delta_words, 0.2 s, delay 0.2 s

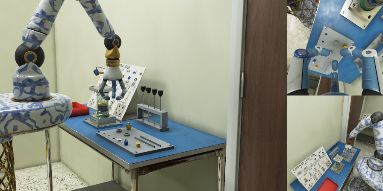R -134 325 1626, -1 100 1, 86 0 50, 29, tips 0 -23 133, 20 11 132, -20 11 133. Base. Camera 472, 0 19 98, 100 0 0

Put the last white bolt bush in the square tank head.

R right 21 down 39 near 85 ccw 1 tipright 1 open 1t500500500i500500500m500500500 B500500500
